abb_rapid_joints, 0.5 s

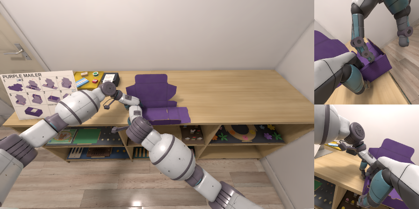R joints 26 11 -51 117 -14 -77 58, 553 146 96, 25 25 -93, 97 0 26, 72, tips 22 12 153, 30 104 154, 6 104 154. L joints 51 41 -53 86 91 -60 -65, 668 146 27, 8 -11 -99, -6 99 -11, 3, tips 21 -45 152, 30 -68 153, 6 -69 153. Torso joints 553. Base. Head 0 48. Camera 127 0 711, 67 0 -75, 0 -100 0
T_ROB_R: MoveAbsJ [26.3,10.8,-51.0,117.2,-14.4,-76.5,57.9], vmax, fine, tool0;
T_ROB_R: g_MoveTo 71.6;
T_ROB_R: Set_thumb [21.6,12.0,153.0];
T_ROB_R: Set_index [30.1,103.9,154.4];
T_ROB_R: Set_middle [6.2,104.2,154.2];
T_ROB_L: MoveAbsJ [51.3,41.3,-52.9,86.2,91.3,-60.3,-64.6], vmax, fine, tool0;
T_ROB_L: g_MoveTo 3.4;
T_ROB_L: Set_thumb [20.7,-45.1,152.2];
T_ROB_L: Set_index [29.6,-68.5,153.4];
T_ROB_L: Set_middle [5.8,-69.3,153.2];
Set_torso [553.1];
Set_base [0.0,0.0,0.0];
Set_head [0.2,48.3];

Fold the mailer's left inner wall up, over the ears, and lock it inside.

T_ROB_R: MoveAbsJ [26.0,10.8,-51.1,117.5,-14.7,-76.6,57.9], vmax, fine, tool0;
T_ROB_R: g_MoveTo 72.4;
T_ROB_R: Set_thumb [21.3,12.4,153.0];
T_ROB_R: Set_index [30.4,104.4,154.9];
T_ROB_R: Set_middle [6.1,104.2,154.2];
T_ROB_L: MoveAbsJ [51.1,41.6,-52.8,86.9,91.3,-60.2,-64.2], vmax, fine, tool0;
T_ROB_L: g_MoveTo 0.0;
T_ROB_L: Set_thumb [26.3,-74.8,139.3];
T_ROB_L: Set_index [29.1,-52.5,146.7];
T_ROB_L: Set_middle [6.2,-61.5,149.6];
